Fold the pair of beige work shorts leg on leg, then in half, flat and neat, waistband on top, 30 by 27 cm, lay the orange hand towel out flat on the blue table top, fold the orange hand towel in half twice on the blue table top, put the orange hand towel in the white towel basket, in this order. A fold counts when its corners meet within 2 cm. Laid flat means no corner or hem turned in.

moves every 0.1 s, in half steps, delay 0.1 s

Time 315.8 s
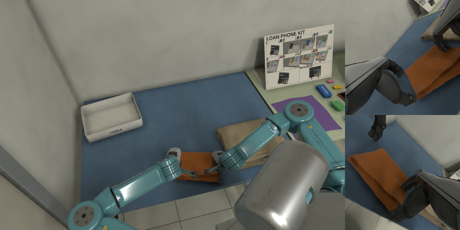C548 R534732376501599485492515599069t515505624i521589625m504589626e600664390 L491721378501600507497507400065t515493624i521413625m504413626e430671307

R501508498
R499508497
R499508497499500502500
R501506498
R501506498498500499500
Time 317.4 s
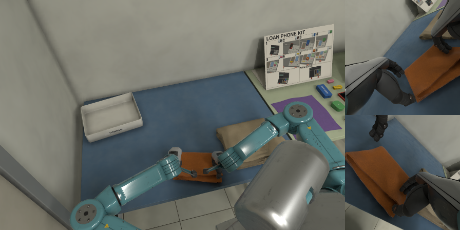C548 R534735378501599484494516599044t516518624i521577625m504578625e600666390 L492724381500600506494506400065t515493624i521413625m504413626e431672309

R498502514504504500500t499500500i501500500m500499500 L505516513498504499500
R499504511506502501500t500498500 L505514513500504500500
R498502508506502501500i500505501m500502501 L503514512500504500500
R499502506506502501500i500504501m500502501 L504514511498506499500
R499502506506502501500 L502512510
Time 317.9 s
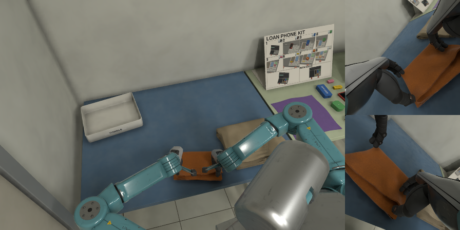C548 R534735381500599489496511599045t515517624i521577625m504577625e599666389 L493728384501600504489504401065t515493624i521413625m504413626e433674312

R497502505504502500500 L503510508499504502500
R498502504503502499500 L504508506
L500504504500502500500
L499502502
hold
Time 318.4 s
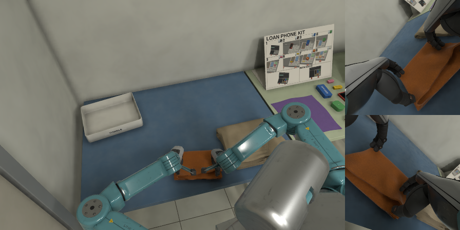C548 R533736382500600491498509600046t515516624i521578626m504577625e599666389 L493729386500600504487504401065t515493624i521413625m504413626e433675313

hold
hold
R499502502504502500500t500506500i500494500m500494500 L500502500
R500504504508504502500t500512500i500488500m500489500 L501504503
R500504504508502502500t500512500i500487500m500488500 L503508503
R500502504509500500500t500510500i500493500m500489500 L503510503
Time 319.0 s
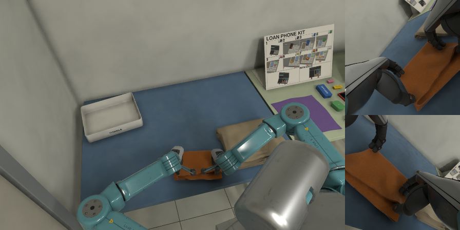C548 R533736383500600496499504600026t515526624i521568626m504568625e597666389 L494730386501600504487504401065t515493624i521413625m504413626e434676313

R500502504507500499500t500503500i500494499m500495500 L503510503498500499500
R500502504504500500500t500503500m500497500 L503510503
R499502506504500500500t500505499i500494499m500497499 L505512504
R499500506504500500500t502519494i499487496m500493497 L505512504499500502500
R499500506504500500500t503529487i499480492m500489495 L503512503
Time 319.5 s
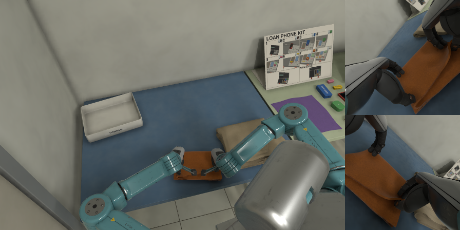C548 R533736385500600501499499600006t516537623i521557624m504559624e596666389 L495733387500600503487503401065t515493624i521413625m504413626e435677315

R499500506504500500500t502520491i499486494m500492497 L503510503
R500500504504500500500t501511496i499491497m500497500e496492498 L503510503498500499500
R500500504504500500500t500506498i499494498m500499500 L503510503
R499500502504500502500t500503499i500495499m500500501 L503508503
Rt500501500i500497499 L504508502
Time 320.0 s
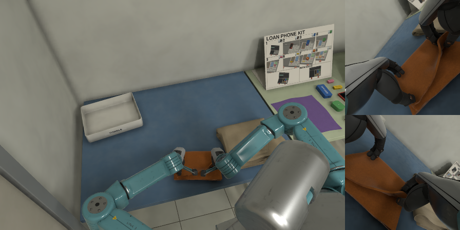C548 R533736386500600505499495600001t516540622i521556624m504556624e595665388 L495736388500600502487502401064t515493624i521413625m504413626e436678316

Rt500499501i500498500m500500501
Rt500499501i500499500m500501501
Rt500498501 Lm499500500
hold
Ri500500501
Rt500499501
Rt501507498i500495498m500498499
Rt502520492i499486494m501493497
Rt504531484i499479490m501489495
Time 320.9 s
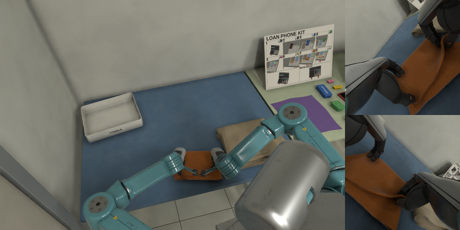C548 R533736386500600505499495600001t516538623i521554625m504555624e595665389 L496736388500600502487502401064t515493624i521413625m504414625e436678316

Rt504533483i499478489m501489495
Lm501499499
Ri499478488
R500498500t505533482i499477488m499490495 Li499501501
R500496500m499489495
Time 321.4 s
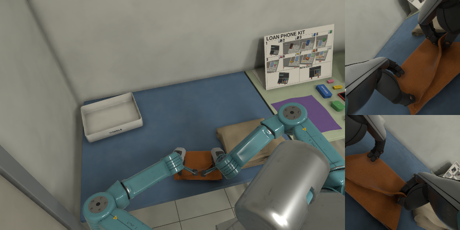C548 R533736386500600505499495600000t516539623i521554624m505553624e595665389 L496736388500600502487502401064t515493624i521413625m504413624e436678316

R499494497
R500494496t504533482i497477488 Lm500500501
R498492495 Lt501501500
R498490495 Li500500499
R498492495i497477488m502490495
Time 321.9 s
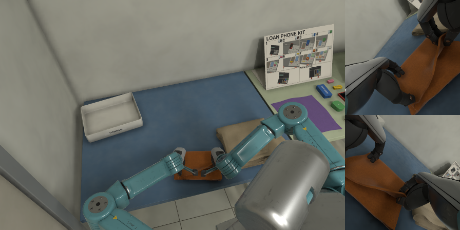C548 R533734385500600505499495600000t515541623i522553624m503551624e595664388 L496736388500600502487502401064t515493624i521414626m504414625e436678316

R499496493 Li501500499
Lm499499501
R498500495t505533482i497477488
hold
hold
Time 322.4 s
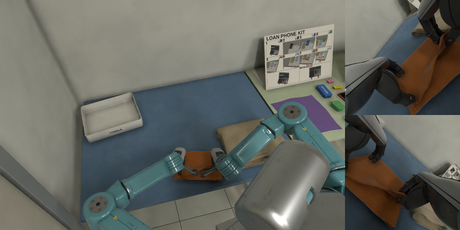C548 R533733384500600505499495600000t515541623i522552625m504551624e594664388 L496736388500600502487502401064t515493624i521414625m504414626e436678316

Lm500499500
Li500499500
hold
R501500498
Li500500501m500499500
R500500496 Lm500499499
R500498496
R500498496
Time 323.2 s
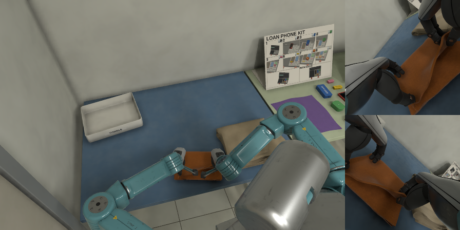C548 R533733383500600505499495600000t515541623i522552625m504551624e594664388 L496736388500600502487502401064t515493624i521414626m504413625e436678316

R500498496 Lt501500501
R499498493
hold
R500500496 Lt501497500m500501501
Lt501488499i500506500m500504500
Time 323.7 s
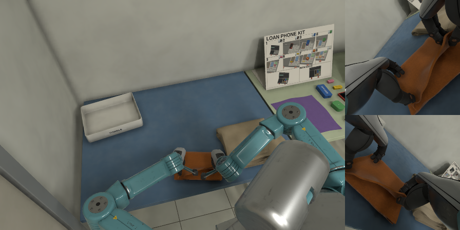C548 R533733381500600505499495600000t515541623i522552625m504551624e594664388 L496736388500600502487502401063t515492625i521414626m504413625e436678316

Lt501479497i499512499m500507499
Lt501477497i499515499m500509499
Lt501486497i500511498m500510499
Lt500495499m500509500
Lt499500500m500507500
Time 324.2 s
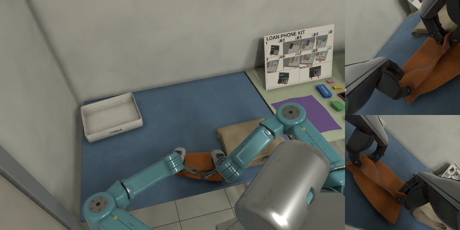C548 R533733381500600505499495600000t515541623i522552625m504551624e593664388 L496736388500600502487502401029t516470622i521428624m504424624e436678316

Lt499502501i500501500
Lt499503501i500500501
Lm500502500
Lt500502501
Lt500502501m500501501
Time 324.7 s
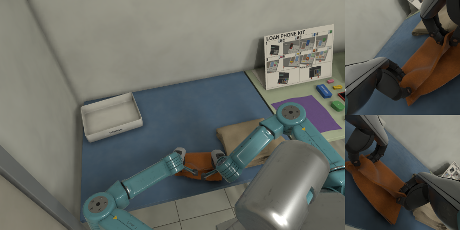C548 R533733381500600505499495600000t515541623i522552625m504551624e593664388 L496736388500600502487502401030t516474623i521429625m504428625e436678316

hold
Lm500501500
hold
Lt500505500i500496500m500498500
Lt499513501i500489501m500489501
Lt500518500i500484500m500484500
Lt500516500i500486500m500485500
Lt500513499i500489499m500489499
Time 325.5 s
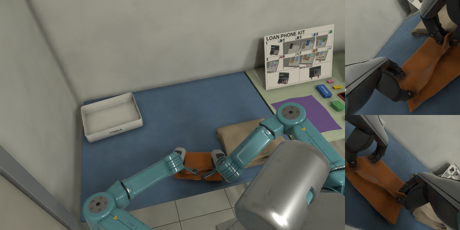C548 R533733381500600505499495600000t515541623i522552625m504551624e593664388 L496736388500600502487502401051t515486625i521419626m504419626e436678316

Lt500510499i500493499m500492499
Li500495500
Lt500505500
Li500499500m501498500
L498500499t501495501i500504501m500501501
Lt501484501i500511501m500505501
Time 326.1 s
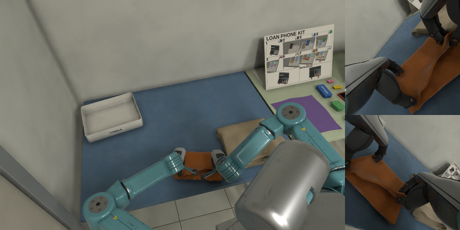C548 R533733381500600505499495600000t515541623i522552625m504551624e593664388 L496736388500600502487502401076t515499624i521408625m504408624e436678316

L501500498t501474499i500517500m500509500
L501500498t501473497i500518499m500510499
Lt501482496i500513498m500510499
Lt500492498i500509499m500511500
Lt500499500i500505499
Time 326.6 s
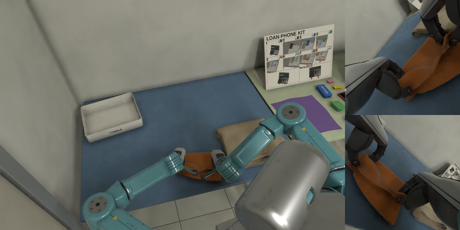C548 R533733381500600505499495600000t515541623i522552625m504551624e593664388 L495736387500600502487502401033t516471623i521427625m504419624e436678316

Lt499502501i500503500
Lt499502501m500504500
Lt499502501
Lt499502500i500501500
hold
Lt500501500
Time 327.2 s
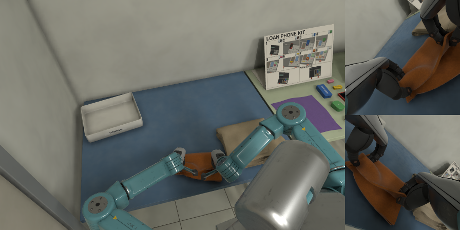C548 R533733381500600505499495600000t515541623i522552625m504551624e593664388 L495736387500600502487502401031t515475624i521430625m504428625e436678316

hold
Lt500517501i500486501m500485501
Lt500520501i500482501
Li500484500m500486500
hold
hold
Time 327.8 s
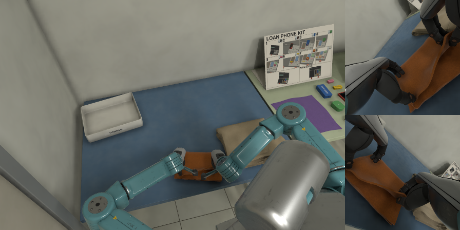C548 R533733381500600505499495600000t515541623i522552625m504551624e593664388 L495736387500600502487502401066t515493625i521412626m504412625e436678316

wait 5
R501502498498500499500
R499504497494500499500
R499506497491500500500
R500508500491500500500
R500510500491500500500i497477488
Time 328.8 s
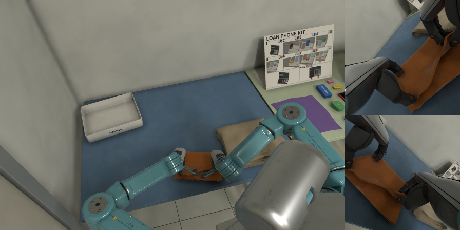C548 R533734381500600501499499600000t515541623i522552625m504551624e594665388 L495736387500600502487502401068t515494625i521411625m504412625e436678316

R499510502489500499500
R499508502491500500500
R501508503494500499500m501489494
R500504500496500500500t505534482
R500502500
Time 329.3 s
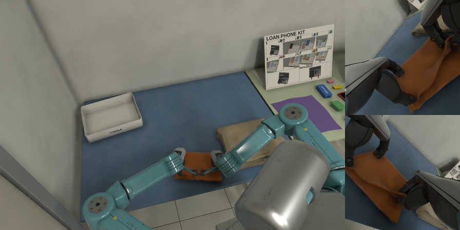C548 R533736381500600493499507600000t515540623i522552625m504551624e597667389 L495736387500600502487502401068t515494625i521411625m504411625e436678316

hold
Ri497476487
hold
R501500498t504529485i498481490m500493496
R500500496503500499500t502506497i499501499m500509501
R499500493t501478501i500524501m500528501
R499500493498500499500t501468501i500527500m501532501
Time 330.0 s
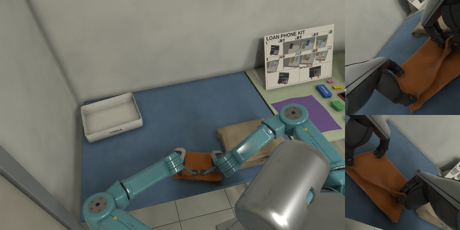C548 R533736380500600494499506600000t514540623i521555625m504555624e596667389 L495736387500600502487502401068t515494625i521411625m504411625e436678316

R501500494496500500500t500467501i500530499m501528500
R500500496493500501500t500483500i500523498m501519499
R500500496i500517498m500513499
R500502496e497494501
R501502494498500499500i500504499m500503500 Le499494502
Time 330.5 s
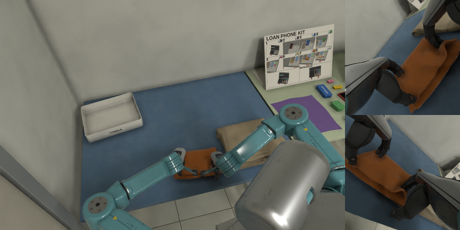C548 R533736378500600490499510600070t515508624i521593624m505592624e596666389 L495736387500600502487502401068t516494625i521411625m504411625e435679316

R501500494t500501500i500500501m500499500
R501500494i500498501m500497501
R501502494i500496501m500495501
R499502493i500495501m500494501
R500500491500500500500i500494501m500494501
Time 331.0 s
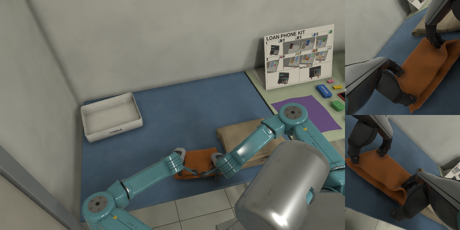C548 R533736377500600490499510600068t515508624i521592624m504591625e595666389 L495736387500600502487502401068t516494625i521411625m504411625e435678316

R500500491502500501500i500494501m500495501
R499502493i500495500
R501502494502500501500i500496500m499498500
R501502494m499498500
R501502494503500499500
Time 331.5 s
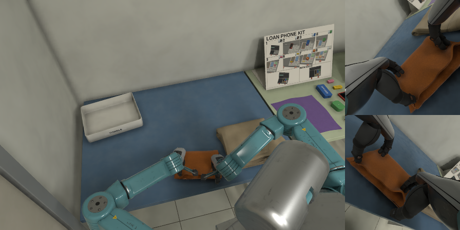C548 R533736375500600492499508600061t515509624i521585625m504585625e594666388 L495736387500600502487502401068t516494625i521411625m504411625e435678316

R499502493
R500500491m500501500
R500500491500500500500m500501500
Ri501499500
hold
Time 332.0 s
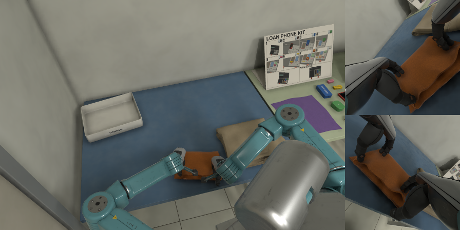C548 R533736373500600493499507600061t515509624i521585625m504585625e593666388 L496736387500600502487502401068t515494625i521411625m504411625e435678316

hold
R500498500m501500500
R501494498496500500500
R501492498i499500500
R499492497496500500500
R499494493496500500500i499501500
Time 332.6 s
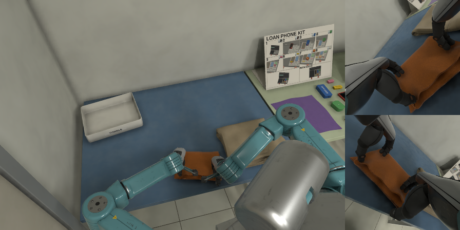C548 R533734373500600491499509600061t515509624i521584625m505585625e593666388 L496736387500600502487502401068t515494625i521411625m504411625e435678316

R501496489496500500500i500501500
R500498487
R499500484498500499500
R499500484498500499500
R500500487
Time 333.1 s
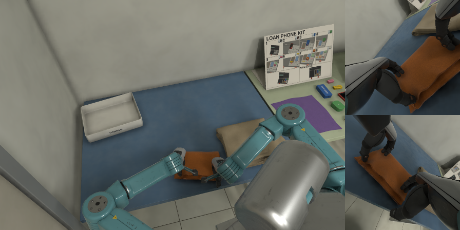C548 R533734369500599489499511599061t515509624i521585625m505585625e592666388 L495736387500600502487502401068t516494625i521411625m504411625e435678316

R500500487
R499500488497500501500
R500500491
R502500492
hold
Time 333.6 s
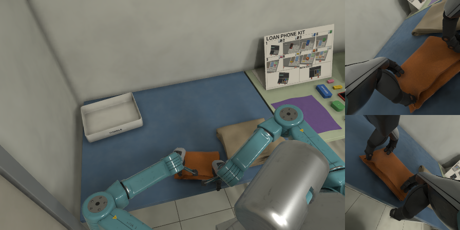C548 R533733366500599487499513599061t515509624i521585625m505585625e591667388 L495736387500600502487502401068t515494625i521411625m504411625e435678316

hold
hold
R500492500503500499500 L500492500
R500486500503498499500 L500482500
R499480502504496500500 L500476500
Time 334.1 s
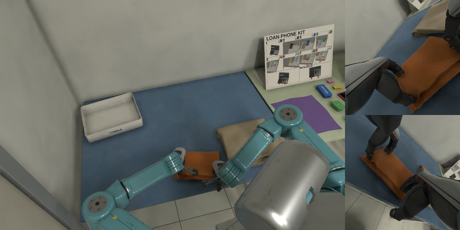C548 R533732366500599488498512599061t515509624i521585625m505585625e591666387 L495734387500600502487502401069t515495625i521411625m504411625e435677316

R501478503504496500500 L500474500
R502476505506494501500 L498470499500498500500
R503476512508492502500 L498468499
R504476520508492502500 L497470497502498501500
R504476526509492500500e520474505 L496472494502498501500
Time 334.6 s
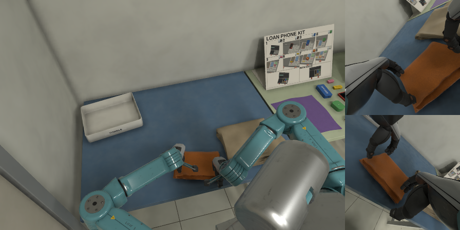C548 R533726368500600494493506600061t515509624i521585625m505585625e593661388 L495727387500600502488502401069t515495625i521411625m504411625e435673315

R504478530509492500500e521474503 L496474494502496501500
R506482531508492502500e523478502 L496478494
R506486529506492501500e526488505 L496484494500498500500
R506488525504494500500e521492503 L495488496
R501492516 L496492498
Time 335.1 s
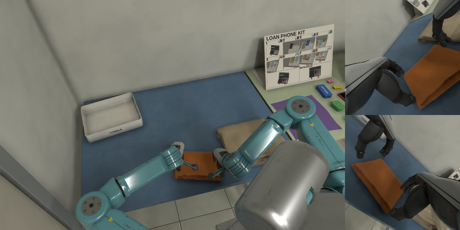C548 R535721376500600501486499599061t515509624i521585625m505585625e599657388 L494722385500600503490503401069t515495625i521411625m504411625e433671314

hold
hold
hold
hold
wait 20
R498504508t500495500i500505500m499505500 L501502503t500503500i500497500m500497500
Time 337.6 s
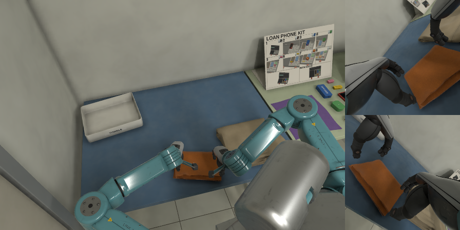C548 R535721377500600501486499599061t515509624i521585625m505585625e599656388 L494721385500600503490503401069t515495625i521411625m504411625e433671314

R495506515t500493500i500507500m499507500 L504506506
R494508522m500506500 L505508509498502499500i500498500m500498500
R494508523500502500500i500502500 L505510509498504499500
R493510525 L504510511
R491514524500502500500 L504514511500502500500
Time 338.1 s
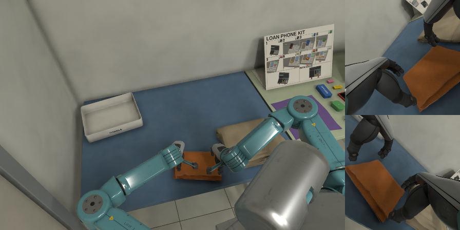C548 R533723382500600501486499599075t515502624i521592625m504592625e600658389 L495723387500600502488502401074t515498625i521408625m504408625e435672315

R491516524 L504516511500504500500
R492518523499502502500 L505518509497504501500
R495518520 L505518509497504501500
R497520516500502500500 L503520508498504499500
R497522512500502500500 L502520505500504500500
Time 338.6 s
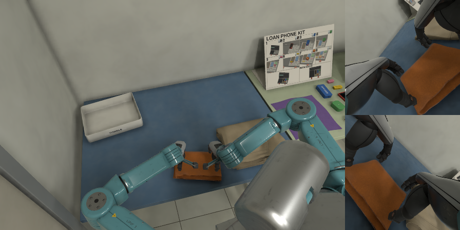C548 R531728388500600500488500599075t515502624i521592625m504592625e600661389 L496728390500600501485501401074t515498625i521408625m504408625e436674318

R496522509500502500500e494506499 L501522503500504500500
R497520505500502500500 L502522501
R499520502 L502522501498502499500
R500522500 L500520500e503502503
R500522500 L500522500
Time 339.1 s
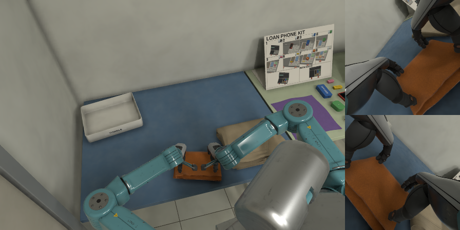C548 R531733389500600500489500599075t515502624i521592625m504592625e599663389 L496733390500600500483500402074t515498625i521408625m504408625e437676318

R501518498 L500518500
R501516498 L500516500
L500510500
hold
hold
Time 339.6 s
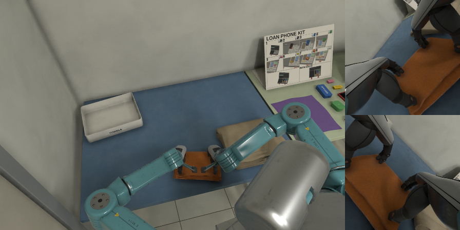C548 R531736389500600500489500599074t515502624i521592625m504592625e599666389 L496736390500600500483500402075t515498625i521408625m504408625e437677318

Rt500504500i500497500m500497500 Lt500499500i500503500m500503500
Rt500510500i500491500m500492500 Lt500493500i500508500m500508500
Rt500513500i500488500m500488500 Lt500490500i500512500m500512500
Rt500512500i500488500m500488500 Lt500490500i500512500m500512500
R499502502t500511500i500488500m500488500 Lt500490500i500512500m500512500
Rt500510500i500489500m500488500 Lt500490500i500512500m500512500
Rt500509500i500495500m500495500 Lt500490500i500505500m500505500
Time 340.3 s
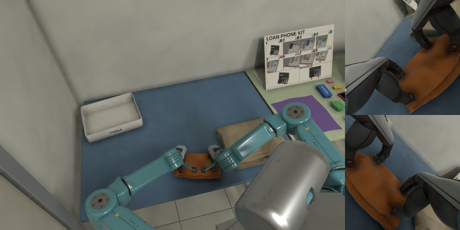C548 R531736389500600500489500599044t515517624i521575625m505576626e599666389 L496736390501600500482500402049t515488625i521424626m504424625e437677318

Rt500502500i500496500m500495500 Lt500490500i500505500m500505500
Rt500503500i500497500 Lt500494499i500507499m500504499
Rt500505499i500496499m500497499 Lt501479495i499518496m500510497
Rt501521495i499486496m500492497 Lt503466488i499526491m500515495
Rt503533489i499479493m500488496 Lm500513496
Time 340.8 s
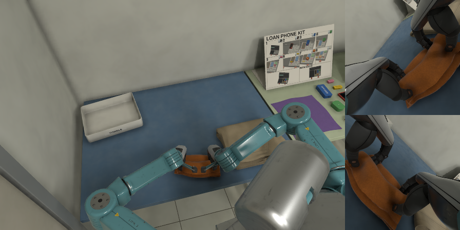C548 R531736389500600500489500599033t515522624i521569625m505571625e599666389 L496736390501600500482500402022t515473623i521437624m504434624e437677318

Lt502481494i499515496m500509499
Rt501517494i500489497 Lt501489497i499510498m500505500
Rt500509498i500493499m500496500 Lt501493499i499508499
Rt500506499i500495500m500497500 Lt501494499i500507499m500505500
Rt500504500i500496500 Lt500495499i500506499m500504500
Rt499503500i500497500m500497500 Lt500495499i500504499
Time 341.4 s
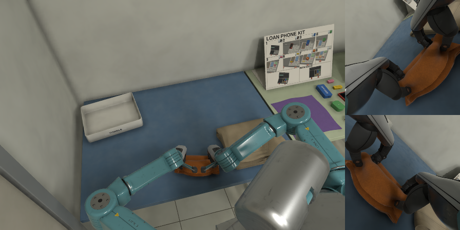C548 R531736389500600500489500599018t516530623i521562624m505565625e599666389 L497736390501600500482500402019t515474624i521440625m504439625e437677318

Rt499503500i500498500 Lt500496499
Rt499502500i500499500 Lt500496500i500503500
Lt500497500m500502500
Rt499502500 Li500502500
Ri500499500
Rt499502499
hold
hold
Rt499502500
Lt500496499
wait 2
Rt500506499i500497500 Lt501493499i500504499m500503499
Rt500511497i500494498m500496499 Lt501487498i499508498m500505498
Rt501517495i499491497m500494498 Lt502482496i499511496m500507497
Ri499491497m500493498 Lt502481495i499511496
Lm500507497
hold
R501502498 L496502500t502483496m501506498
R501500498 L496498500t501484496
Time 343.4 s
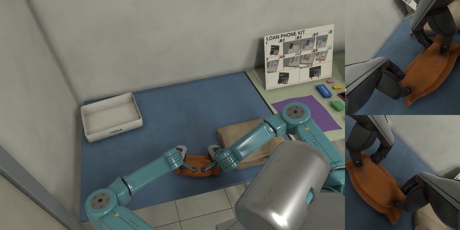C548 R531736389500600500489500599016t516530624i521561625m505563625e599666389 L497736390501600500482500402017t515473624i521442625m504441625e437677318

R502494501 L496494500
R502490501 L498490499t501485496i500509497
R502486501t501515496i500491497 L498486499t501487497i500508498m500505498
R500482500 L498482499t501488497i500507498
R500478500 L500480500t501489498
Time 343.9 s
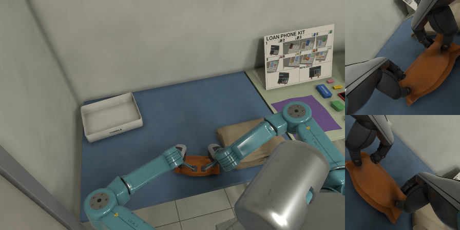C548 R531734389500600500489500599015t516531624i521561625m504562625e599665389 L496734390500600500483500402017t515474625i521441626m505441626e437676318

R500476500 L499476502t501490498i499506498m500504499
R500478500m500494498 L499476502t501491498
R500480500t500515495 L500478500t501492499i499505499m500503499
R500482500 L500484500t501493499i500504499
R499486502 L500488500t501493499
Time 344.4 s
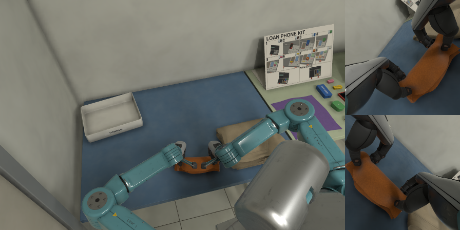C548 R531728389500600500489500599015t516531624i521561625m504562625e600661389 L496728390500600500482500402019t515475625i521441626m504442626e436673318

R499492502e498490499 L500492500
Re498490499 Lt501493499
Lt501494499i500504499
Lm500502499
Li500503499
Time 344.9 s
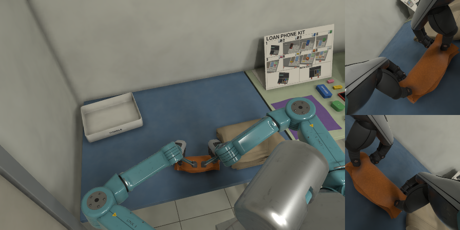C548 R531727389500600500489500599015t516531624i521561625m504562625e600660389 L496727390500600500483500402019t515476625i522441626m504442626e436673318

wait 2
R499492506 L497492505502500501500
R497482512 L495482511
R495476515502498501500 L493476515502498501500
R492474516504498500500 L492474516502498501500t500494499
R491472520504498500500 L493472519504498500500e503480503
